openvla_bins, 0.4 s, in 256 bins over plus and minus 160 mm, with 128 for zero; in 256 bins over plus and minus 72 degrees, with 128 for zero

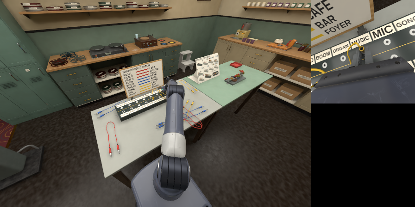R 84 -139 1110, -28 14 95, 90 -30 30, 12. Base. Head -31 45. Camera 762, 0 -71 -71

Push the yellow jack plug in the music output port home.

128 132 132 128 128 128 0 128 128 128 128 128
